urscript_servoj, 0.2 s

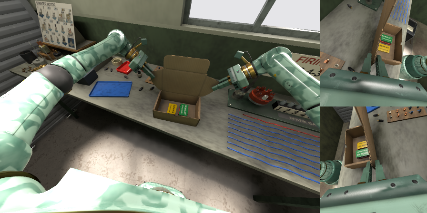R joints 79 34 -62 63 139 -96 -37, 606 -159 159, -3 71 -71, 100 -1 -5, 11. L joints 85 34 -70 59 145 -94 -40, 616 157 171, -2 -71 -70, -100 -1 4, 14. Torso joints 301. Base. Camera 155 16 510, 61 13 -78, 22 -98 0
servoj([1.3854, 0.5961, -1.0838, 1.0976, 2.4266, -1.6778, -0.6421]) # right
rq_move(229) # right
servoj([1.4783, 0.5870, -1.2156, 1.0337, 2.5229, -1.6352, -0.6987]) # left
rq_move(223) # left
set_torso([0.301])
set_base([0.000, 0.000, 0.0000])

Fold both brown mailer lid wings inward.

servoj([1.3787, 0.5940, -1.0815, 1.1018, 2.4167, -1.6670, -0.6473]) # right
rq_move(233) # right
servoj([1.4727, 0.5847, -1.2154, 1.0375, 2.5163, -1.6261, -0.7003]) # left
rq_move(232) # left
